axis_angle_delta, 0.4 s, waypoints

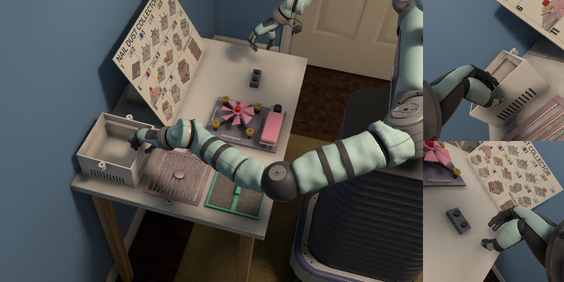R 495 -279 97, 0 0 -100, 96 29 0, 30, tips 13 18 104, 20 60 105, 5 60 105. L 733 239 89, 32 -1 -95, -95 4 -32, 17, tips 13 -25 105, 20 -54 106, 5 -55 105. Base. Camera 324 983 1166, 16 -60 -78, -96 -27 1

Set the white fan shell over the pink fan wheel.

right position: 0.0 0.0 0.0; gripper: 3.0; thumb: 0.0 0.0 0.0; index: 0.0 0.0 0.0; middle: 0.0 0.0 0.0
left position: 0.0 0.0 -0.6; rotation: 0.37 -0.73 0.58 0.1; gripper: 0.0; thumb: 0.1 -1.4 -0.5; index: -0.2 0.9 -0.2; middle: -0.1 0.9 -0.2
base: 0.0 0.0 0.0
